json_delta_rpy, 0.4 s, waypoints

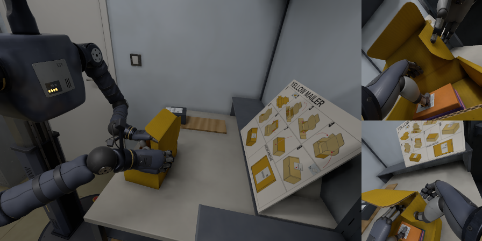R 518 -12 165, -6 86 -50, 100 6 -3, 45, tips 14 16 125, 21 75 125, 4 76 125, -13 76 121, -27 79 110. L 475 87 84, 66 3 -75, -75 -3 -66, 62, tips 15 -9 121, 21 -85 125, 4 -87 125, -13 -85 122, -27 -87 109. Base. Camera 702 -480 564, -21 86 -47, 97 26 4

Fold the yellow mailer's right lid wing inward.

{"right": {"position": {"x": 9.9, "y": 17.1, "z": 0.0}, "rotation": {"roll": 0.2, "pitch": -0.5, "yaw": -0.3}, "grip": 0.32, "thumb": {"thumb_x": 1.4, "thumb_y": 11.3, "thumb_z": -1.7}, "index": {"index_x": 0.0, "index_y": -3.9, "index_z": -1.0}, "middle": {"middle_x": 0.0, "middle_y": -2.5, "middle_z": -1.0}, "ring": {"ring_x": 0.0, "ring_y": -6.5, "ring_z": 0.0}, "little": {"little_x": 0.0, "little_y": -6.5, "little_z": 0.0}}, "left": {"position": {"x": 1.5, "y": 0.5, "z": -6.1}, "rotation": {"roll": -0.3, "pitch": 0.7, "yaw": 0.2}, "grip": 0.77, "thumb": {"thumb_x": 2.9, "thumb_y": 11.9, "thumb_z": -0.1}, "index": {"index_x": 0.1, "index_y": 0.3, "index_z": 0.0}, "middle": {"middle_x": 0.6, "middle_y": 1.0, "middle_z": 0.2}, "ring": {"ring_x": 0.1, "ring_y": 0.4, "ring_z": 0.0}}}
